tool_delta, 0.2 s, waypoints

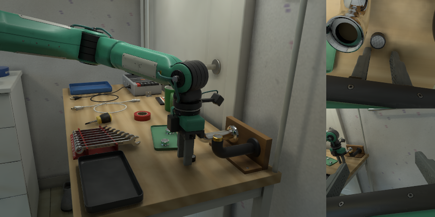R -107 33 17, 74 7 67, 68 -8 -73, 110. L 59 335 605, -1 100 -1, 30 0 -96, 32. Camera 354, 0 32 95, 100 -1 0

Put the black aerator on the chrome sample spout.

R500500500500500500500 L503495500500500504500
